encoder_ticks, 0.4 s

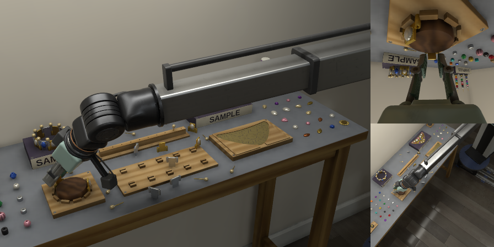R joints -4 86 275 298 -32 -61 56, 1184 -21 903, 47 -43 -77, 67 74 -1, 23. Torso joints 662. Base. Camera 1119 754 1447, -24 -83 -50, -96 28 0
1999,3026,275,298,1683,1355,2686,23,662,0,0,2048

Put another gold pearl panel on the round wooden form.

1999,3029,275,298,1684,1353,2684,29,662,0,0,2048
